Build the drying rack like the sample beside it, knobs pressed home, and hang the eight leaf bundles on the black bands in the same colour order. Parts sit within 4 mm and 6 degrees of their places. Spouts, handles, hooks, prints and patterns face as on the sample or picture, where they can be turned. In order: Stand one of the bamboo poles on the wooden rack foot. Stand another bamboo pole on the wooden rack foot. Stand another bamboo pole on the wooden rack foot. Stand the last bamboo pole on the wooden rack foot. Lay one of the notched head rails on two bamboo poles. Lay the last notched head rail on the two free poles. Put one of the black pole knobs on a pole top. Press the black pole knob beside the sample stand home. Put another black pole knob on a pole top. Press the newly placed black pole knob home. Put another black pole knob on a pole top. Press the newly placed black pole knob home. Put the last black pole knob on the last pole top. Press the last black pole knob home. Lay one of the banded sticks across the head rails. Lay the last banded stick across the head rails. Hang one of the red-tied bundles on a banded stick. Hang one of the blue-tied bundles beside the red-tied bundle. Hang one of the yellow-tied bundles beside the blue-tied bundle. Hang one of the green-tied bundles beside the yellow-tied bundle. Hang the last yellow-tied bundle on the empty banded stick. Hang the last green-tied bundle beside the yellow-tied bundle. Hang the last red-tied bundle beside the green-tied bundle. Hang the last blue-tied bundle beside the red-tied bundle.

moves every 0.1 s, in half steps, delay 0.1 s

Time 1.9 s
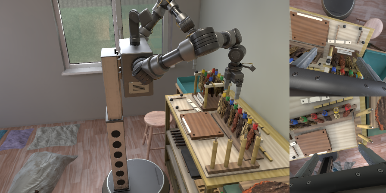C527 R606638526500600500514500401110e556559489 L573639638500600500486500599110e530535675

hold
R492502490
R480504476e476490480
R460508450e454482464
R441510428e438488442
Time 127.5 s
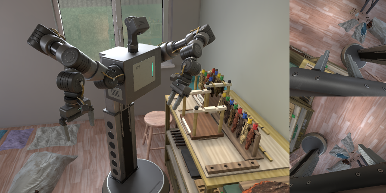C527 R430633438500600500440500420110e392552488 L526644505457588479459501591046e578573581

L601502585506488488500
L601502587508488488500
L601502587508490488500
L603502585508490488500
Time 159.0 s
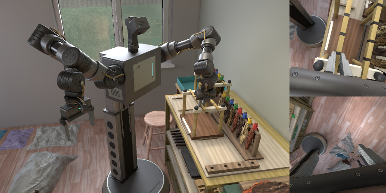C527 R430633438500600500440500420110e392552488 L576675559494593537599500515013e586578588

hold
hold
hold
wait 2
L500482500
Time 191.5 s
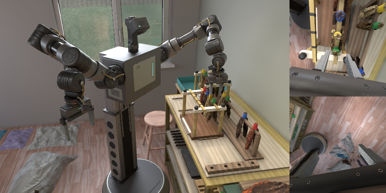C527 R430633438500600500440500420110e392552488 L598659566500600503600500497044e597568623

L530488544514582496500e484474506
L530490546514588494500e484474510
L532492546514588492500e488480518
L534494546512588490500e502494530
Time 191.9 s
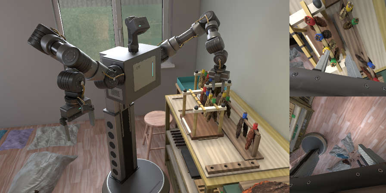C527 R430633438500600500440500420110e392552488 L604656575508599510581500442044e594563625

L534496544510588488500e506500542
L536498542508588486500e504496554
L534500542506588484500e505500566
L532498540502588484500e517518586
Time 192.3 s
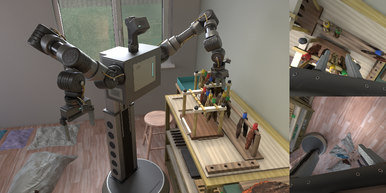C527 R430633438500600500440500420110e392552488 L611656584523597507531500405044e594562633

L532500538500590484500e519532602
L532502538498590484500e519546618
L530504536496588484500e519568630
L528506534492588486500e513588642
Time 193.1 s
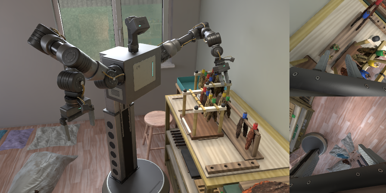C527 R430633438500600500440500420110e392552488 L623658599525589462418499443044e598588682

L516538528488570494500
L508542518490548496500
L504540510494528498500
L500526504
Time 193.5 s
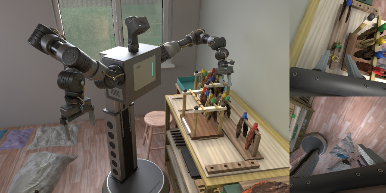C527 R430633438500600500440500420110e392552488 L626666604508585448401499483044e594602696

L500510502
hold
hold
L500516500500500498500
L500534502
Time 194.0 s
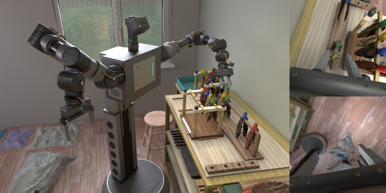C527 R430633438500600500440500420110e392552488 L626668605507585447401499486044e593604696

L500552502
L500556502e504526500
L500548500e504524500
L500532500e504522496
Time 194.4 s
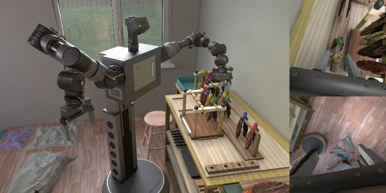C527 R430633438500600500440500420110e392552488 L626678605507585448401500486044e594607696

L500516500e502510498
hold
hold
L500498500500500498475
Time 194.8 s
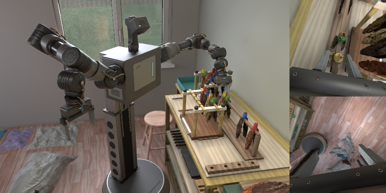C527 R430633438500600500440500420110e392552488 L626682605507585448401500486044e595610696

hold
L500500500500500500500
hold
hold
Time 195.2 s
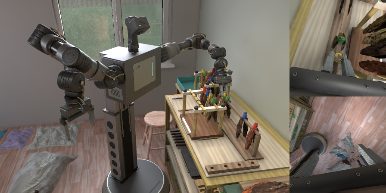C527 R430633438500600500440500420110e392552488 L626682605508585448401501486021e594610696

hold
L500480500
L500458500
L500434500
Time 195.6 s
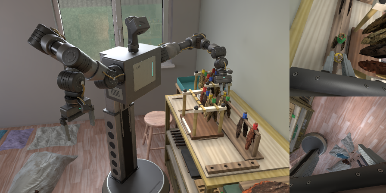C527 R430633438500600500440500420110e392552488 L626679605508585447401500486021e594610696

L498418500
L500396498
L500382498
L498376498e496448490
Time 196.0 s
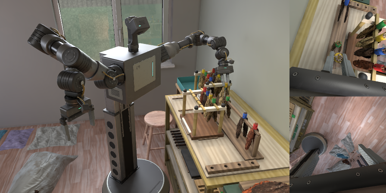C527 R430633438500600500440500420110e392552488 L626661605508585447401501486021e593605697

L496374498500496500500
L490376498500480500500
L482386496502462500500e490436486
L470404494502442500500e484426484
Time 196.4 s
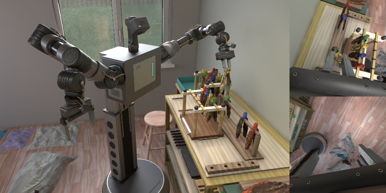C527 R430633438500600500440500420110e392552488 L625635605513585448403500476021e592595695

L462424492500426500500e476412478
L458446494500418500500e476406466
L458460496500416500500e470390448
L456472496498414500500e459376428
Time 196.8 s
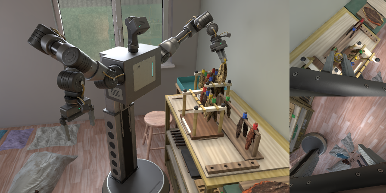C527 R430633438500600500440500420110e392552488 L617620604537585462428501431021e588578690

L456482498498414502500e447372412
L452488498500414502500e433372395
L450492500500412502500e431388383
L448494500500412500500e431406377
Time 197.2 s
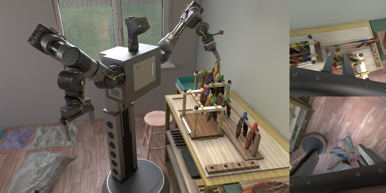C527 R430633438500600500440500420110e392552488 L607617603552585491481500402021e577551673

L446498500498412500500e429424379
L446500500498414500500e441446384
L444500502500414500500e443460390
L442500500500414502500e447472400
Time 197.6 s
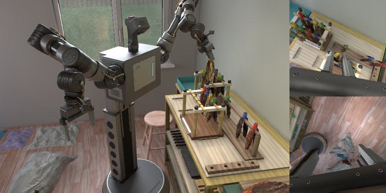C527 R430633438500600500440500420110e392552488 L596616603549584523543500410021e563535648

L442500498498414500500e461488414
L438504496498412500500e465494424
L438508496500412502500e478500436
L440516494500416502500e506510454
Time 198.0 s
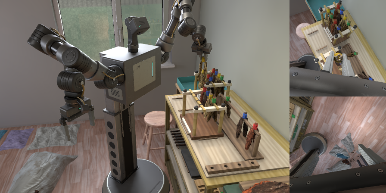C527 R430633438500600500440500420110e392552488 L583617603526585547588499453021e554531629

L442530492500420500500e538520472
L452546494500432500500e560530490
L464558496498448500500e572536501
L478560498498468502500e564536504
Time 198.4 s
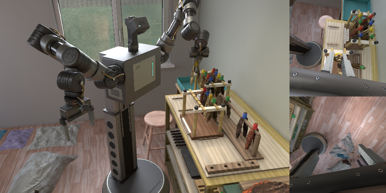C527 R430633438500600500440500420110e392552488 L572624601499585553600499504021e560535622

L490550500498486502500e548530500
L498530500
hold
L498500498500500500500
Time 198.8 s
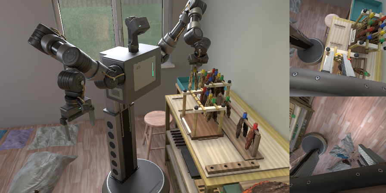C527 R430633438500600500440500420110e392552488 L570633601493585553599500514021e570541622

hold
hold
L502518502
L502538500
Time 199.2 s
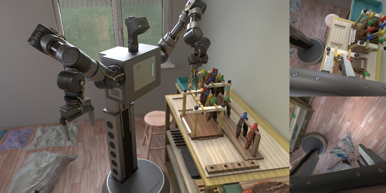C527 R430633438500600500440500420110e392552488 L570633601493585553599500514021e570541622

L502562500
L502582500
L502598500
L500604500e570580465
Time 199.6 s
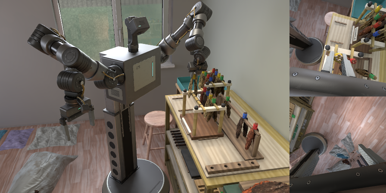C527 R430633438500600500440500420110e392552488 L570647601493585553599500514021e578548618

L500594500498500500500e560578468
L500576500
L500554502
L498538502
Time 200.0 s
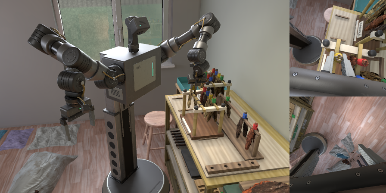C527 R430633438500600500440500420110e392552488 L570666601493585552599500514021e590563611

L500520500
L500506500500500500523
hold
hold
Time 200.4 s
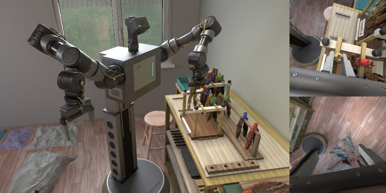C527 R430633438500600500440500420110e392552488 L570669601493585552599500514021e592568609

hold
L500500500
hold
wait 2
L500478500
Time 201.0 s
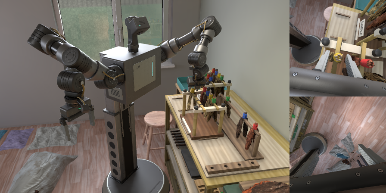C527 R430633438500600500440500420110e392552488 L570669601493585552599500514044e592567609

L500456500
L504446500498500500500
L514450500494500498500
L544460494482500498500
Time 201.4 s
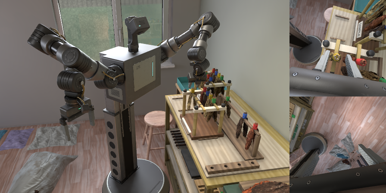C527 R430633438500600500440500420110e392552488 L571661601493585551599500514044e590562613

L576472489470500496500e505476588
L604484487460500494500e515490606
L616492483454500492500e523508614
L620498481452500492500e535538616
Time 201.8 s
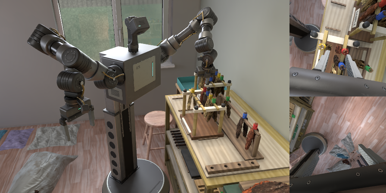C527 R430633438500600500440500420110e392552488 L587655598495595530599500514044e591558629

L622502479452500492500e539558616
L620512479452500492500e539572608
L620522479452500490500e539588600
L606538483458500492500e537602584
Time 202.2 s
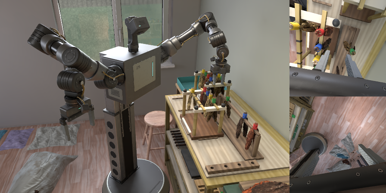C527 R430633438500600500440500420110e392552488 L612656594500600496599501514044e598568653

L586552487464498494500e528594562
L554556492478498494500e520572538
L526548494490500496500e516554518
L506528494496500498500
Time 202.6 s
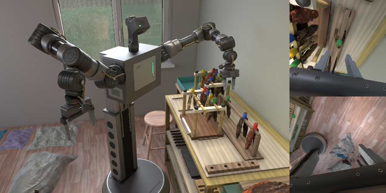C527 R430633438500600500440500420110e392552488 L628667592504597476599500515044e604586666

hold
hold
hold
hold
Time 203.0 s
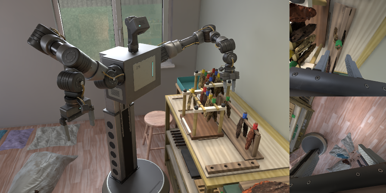C527 R430633438500600500440500420110e392552488 L628669592504597475599500515044e605590666

L500516500
L498534500500502500500
L498550500
L500554500
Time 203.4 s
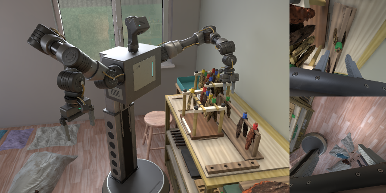C527 R430633438500600500440500420110e392552488 L628673592504597475599500514044e606592666

L500548500498500500500
L500534502
L500516502
L500504500
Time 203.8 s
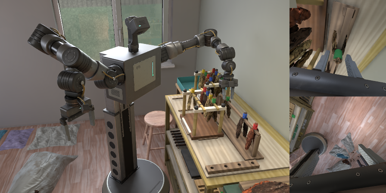C527 R430633438500600500440500420110e392552488 L628682592504596474599500514044e607597666

hold
L498500500500500500475
hold
hold
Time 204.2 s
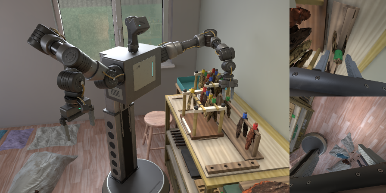C527 R430633438500600500440500420110e392552488 L628682592504596474599500514044e607597666

hold
hold
hold
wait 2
L500480500
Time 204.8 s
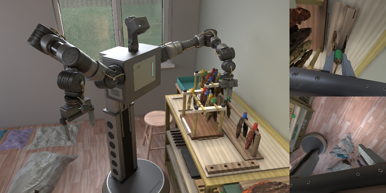C527 R430633438500600500440500420110e392552488 L628682592504596474599500514021e607597666

L500458500
L500434500e488460502
L500418500
L498394500
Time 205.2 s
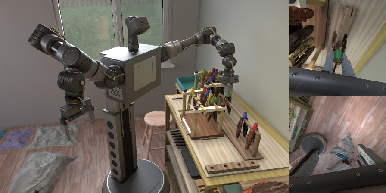C527 R430633438500600500440500420110e392552488 L628673592504596474599500514021e606593667

L498380498
L498376498
L496374498502506500500e472430488
L486378498502520500500e464418484
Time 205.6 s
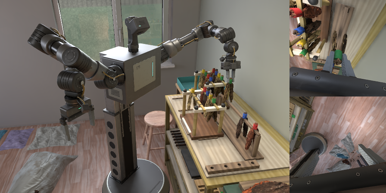C527 R430633438500600500440500420110e392552488 L628648592504596474599500514021e602582667

L474386496500538500500e460418482
L460406494500558500500e458424480
L450428494502572500500e462434474
L446448494502582500500e468446470
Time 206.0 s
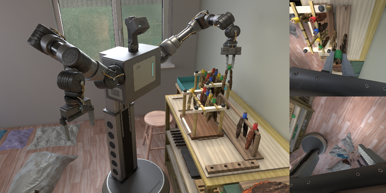C527 R430633438500600500440500420110e392552488 L621626591496596474598500481021e594566664

L444462494500586500500e474456468
L444474494500586500500e476462466
L442480496500586500500e476462460
L444486496502586500500e474462458
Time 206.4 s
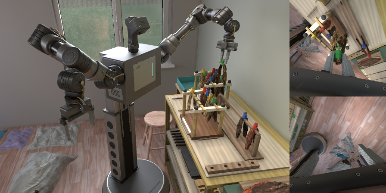C527 R430633438500600500440500420110e392552488 L610618590482597482570499428021e588556658

L444492498502588500500e472462456
L446496498500586500500e470464456
L448498496500586502500
L448500498500586502500
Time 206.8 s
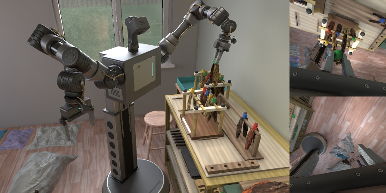C527 R430633438500600500440500420110e392552488 L598617589475597497514500401021e582548649

L448500498500586500500
L448500498500586500500
L450500496500586500500
L450502496500586500500
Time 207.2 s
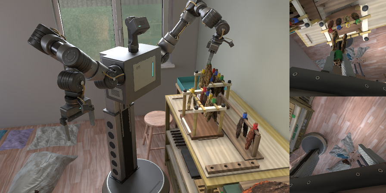C527 R430633438500600500440500420110e392552488 L587617589477597512454500411021e574542641

L452506496500586500500e480486476
L454516496500584500500e492494482
L458530496500580502500e496498484
L464546496500568502500e510508484
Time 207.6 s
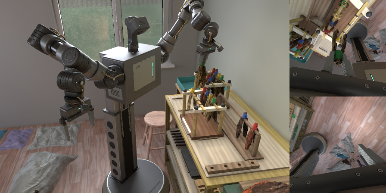C527 R430633438500600500440500420110e392552488 L577619587489597523411501455021e569538635

L472556498500550500500
L484558498500530500500
L494548500500514500500
L498528500
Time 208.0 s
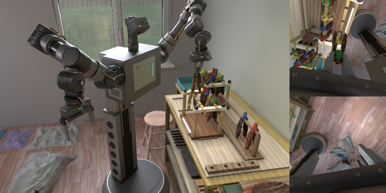C527 R430633438500600500440500420110e392552488 L572631587497596526401501486021e572540631

L500510500
hold
hold
L500518502498498502500
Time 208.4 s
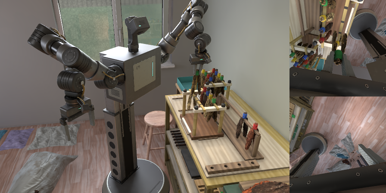C527 R430633438500600500440500420110e392552488 L572633587497597526401501486021e574542630

L502540504
L502562504
L502578502
L500598500e546550464
